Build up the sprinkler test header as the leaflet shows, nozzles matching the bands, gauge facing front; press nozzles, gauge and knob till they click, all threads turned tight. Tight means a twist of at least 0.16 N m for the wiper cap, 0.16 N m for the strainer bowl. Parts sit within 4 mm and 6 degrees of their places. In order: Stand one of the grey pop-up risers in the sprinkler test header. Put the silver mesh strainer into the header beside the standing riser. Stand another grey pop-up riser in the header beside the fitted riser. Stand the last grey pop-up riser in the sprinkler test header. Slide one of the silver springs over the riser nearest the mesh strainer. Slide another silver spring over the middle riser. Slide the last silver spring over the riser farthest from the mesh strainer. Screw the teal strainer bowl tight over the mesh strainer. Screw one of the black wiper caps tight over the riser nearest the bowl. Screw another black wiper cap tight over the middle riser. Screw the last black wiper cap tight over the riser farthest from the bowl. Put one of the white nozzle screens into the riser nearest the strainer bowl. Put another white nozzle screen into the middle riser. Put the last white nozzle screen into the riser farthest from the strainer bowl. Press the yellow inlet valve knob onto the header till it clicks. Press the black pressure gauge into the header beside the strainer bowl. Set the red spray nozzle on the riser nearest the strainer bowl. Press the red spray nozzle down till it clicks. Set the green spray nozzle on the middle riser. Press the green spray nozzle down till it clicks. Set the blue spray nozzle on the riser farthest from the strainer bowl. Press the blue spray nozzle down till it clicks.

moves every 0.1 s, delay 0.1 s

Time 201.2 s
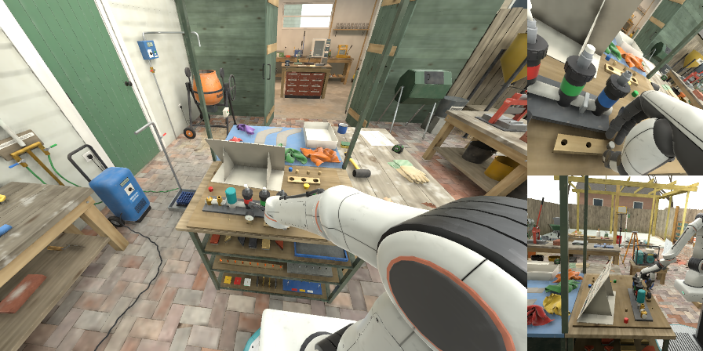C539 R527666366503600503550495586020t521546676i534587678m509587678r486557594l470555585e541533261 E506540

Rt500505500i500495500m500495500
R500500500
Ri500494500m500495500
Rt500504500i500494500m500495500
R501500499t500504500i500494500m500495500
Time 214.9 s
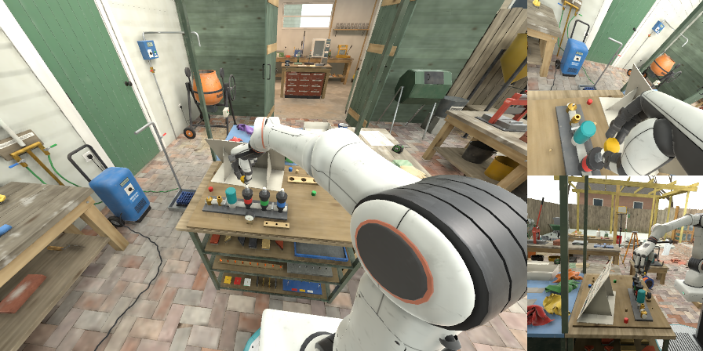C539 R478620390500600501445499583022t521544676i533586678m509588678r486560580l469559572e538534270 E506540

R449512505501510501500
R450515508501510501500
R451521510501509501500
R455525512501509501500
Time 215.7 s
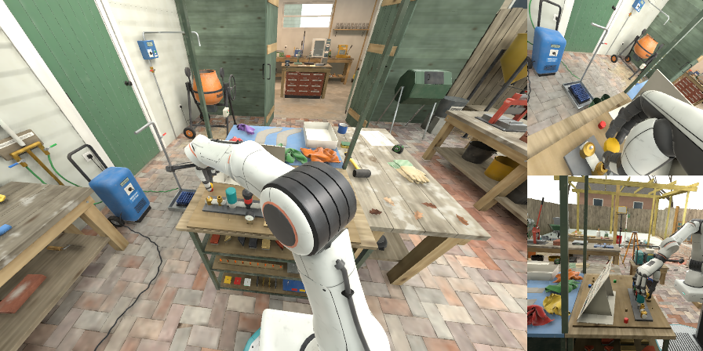C539 R437639397500600502469498595022t521544676i533586678m509588678r486560580l469559572e515546289 E506540

R498521503
R501514501
R502505500
R502501499
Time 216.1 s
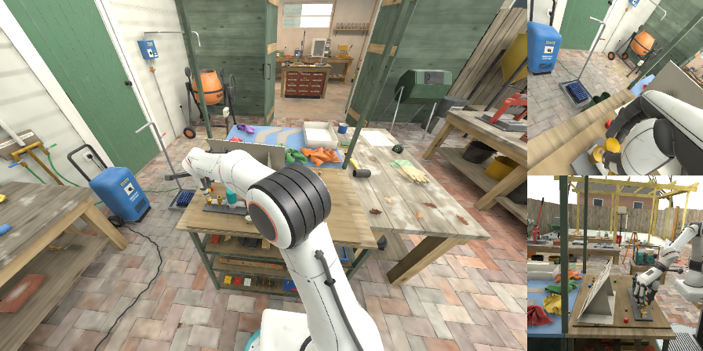C539 R433649399500600502473498596022t521544676i533586678m509588678r486560580l469559572e511549292 E506540

hold
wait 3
R502499500
hold
hold
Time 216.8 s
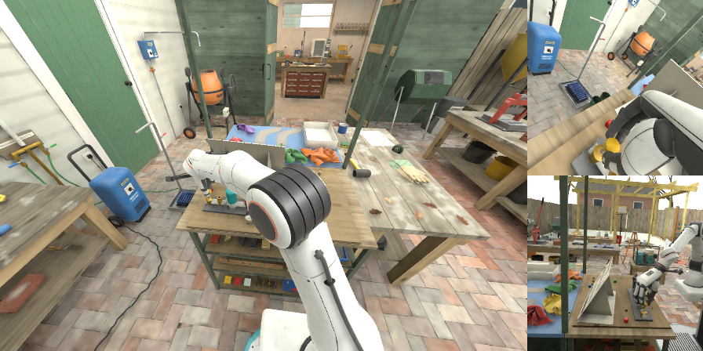C539 R434649399499600502473497596022t521544676i533586678m509588678r486560580l469559572e511549293 E506540

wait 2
R500501498
R499503498
R499505498499500500500
R499504498
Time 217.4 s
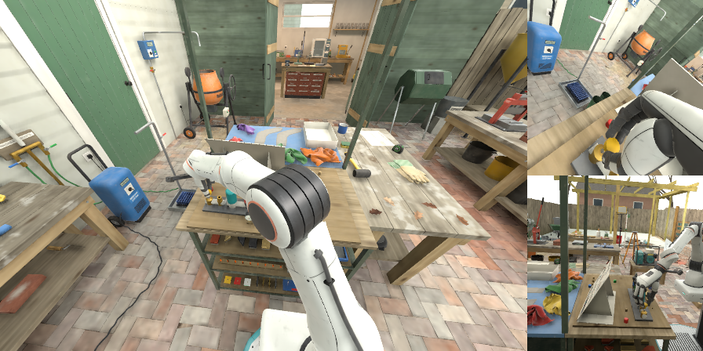C539 R433650399499600502473497596022t521544676i533586678m509588678r486560580l469559572e511550293 E506540

R500504499
R501503499
R501504499t501529490i498483494r499501499
R501504499
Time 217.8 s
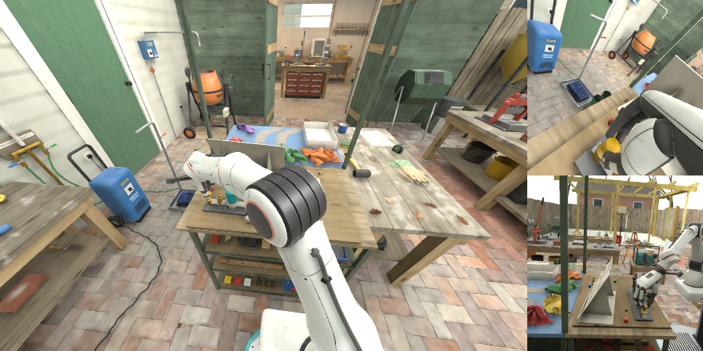C539 R433653399499600501473498596022t521544676i533586678m509588678r486560580l469559572e510550294 E506540

R501504499
R501502499
hold
hold
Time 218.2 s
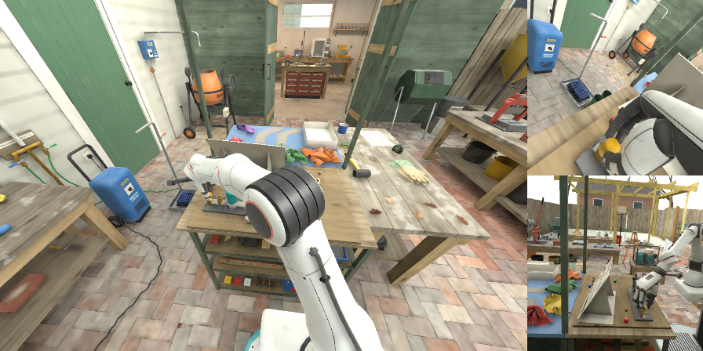C539 R433655399499600501473498596021t520544676i534585678m509588678r485561579l469560572e510551294 E506540

hold
R501500499t505539485i496480492m499481492
R501502499t505541483i496479491m499480491
R501504498t505542483
R502506498i495479492m499480491
R502508498
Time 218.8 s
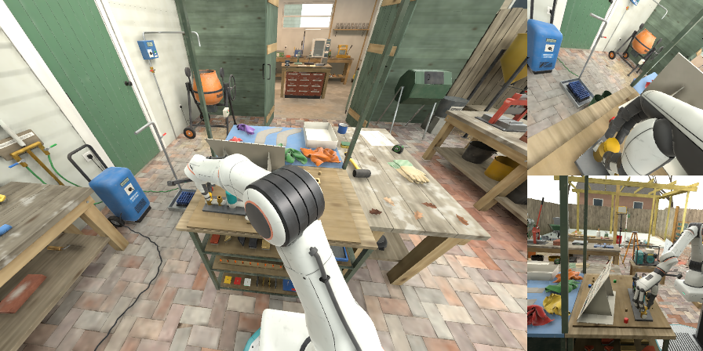C539 R433655399499600502473498596021t520544676i535585677m509588678r485561579l469560572e509551294 E506540

R502510498
R503512498
R503514497
R503516497
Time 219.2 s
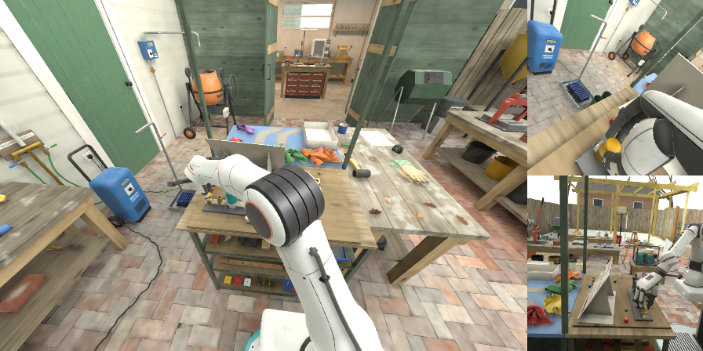C539 R433655399499600503473497596021t520544676i533585678m509588678r485561579l469560572e509551294 E506540

R504518497
R504518497
hold
hold
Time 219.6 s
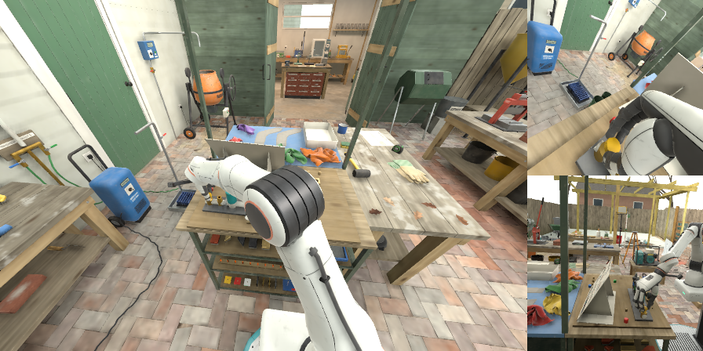C539 R433656399498600503473497596021t520545676i533586678m509588677r485561579l469560572e509551295 E506540

R503508498t503522493i499489496m499489496
R502500499t500499500i500499500m500499500
R501498499i500501500m500501500
R501498498t500499500i499501500
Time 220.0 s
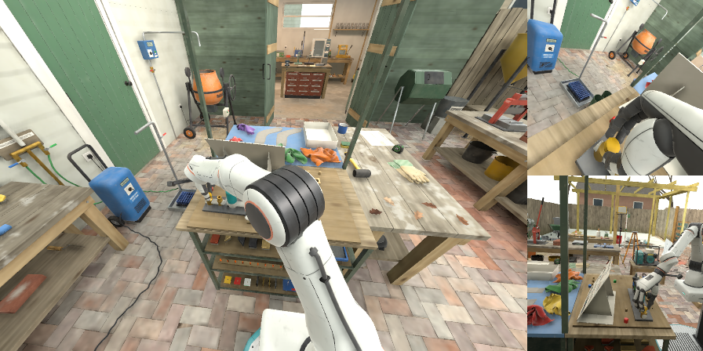C539 R433655399499600502473498596024t520543676i534587678m509589678r485561579l469560572e509551294 E506540

R501492498t500499500i499502500m500502500
R501487499t500498500i499502500m500502500
R501485499t500492500i500509499m500508499r500498505l501498504
R501489499t501492500i500510499l500498504
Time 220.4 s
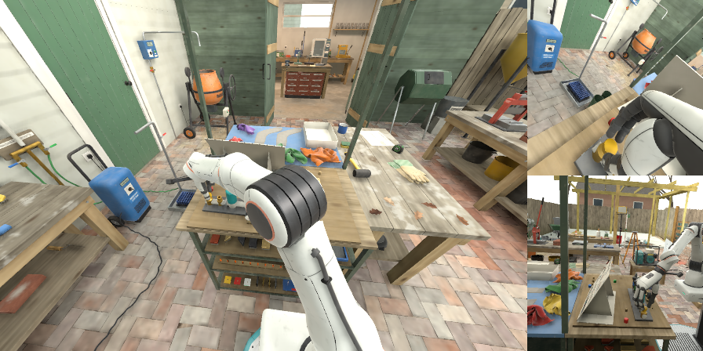C539 R433652399499600502473498596029t520541676i533590678m509592678r485561580l469559572e510550293 E506540

R501494499i501508500m500505500r501496506l501497508
Rr500498507l500499505
Rr500499506l501500504
Rr500501505l501500502
